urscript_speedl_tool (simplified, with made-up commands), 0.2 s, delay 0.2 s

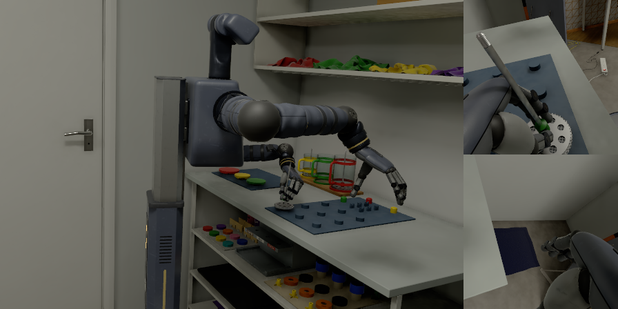R 400 324 1236, 0 100 0, 96 0 -29, 96, tips 15 -12 123, 21 106 124, 4 106 125, -13 107 122, -28 104 102. L 235 507 1843, -31 88 -36, -59 12 80, 8, tips 14 -35 124, 24 -57 125, 7 -60 125, -10 -43 56, -22 -42 51. Base. Camera 565, 1 19 98, 100 -5 0

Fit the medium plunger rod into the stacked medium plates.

right: speedl(in_tool([0.000, 0.000, 0.000, 0.00, 0.00, 0.00]), a=5)
right: rq_move(0)
right: set_thumb([0.000, 0.000, 0.000])
right: set_index([0.000, 0.000, 0.000])
right: set_middle([0.000, 0.000, 0.000])
right: set_ring([0.000, 0.000, 0.000])
right: set_little([0.000, 0.000, 0.000])
left: speedl(in_tool([-0.012, 0.002, 0.020, 0.00, 0.00, 0.00]), a=5)
left: rq_move(255)
left: set_thumb([0.000, 0.000, 0.000])
left: set_index([0.000, 0.000, 0.000])
left: set_middle([0.000, 0.000, 0.000])
left: set_ring([0.000, 0.000, 0.000])
left: set_little([0.000, 0.000, 0.000])
set_base([0.000, 0.000, 0.00])
